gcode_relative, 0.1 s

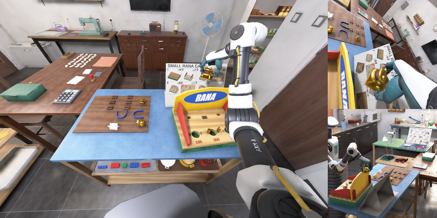R 575 -436 1089, 11 -13 -99, 83 56 2, 50, tips 15 15 124, 24 79 126, 6 80 125, -10 42 56, -22 41 51. Base. Head -17 41. Camera 119 -30 1375, 66 -22 -72, -30 -95 2

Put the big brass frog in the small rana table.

G91 G1 X-8.6 Y-5.0 Z4.7 A-0.7 B-0.4 C3.7 S34.8
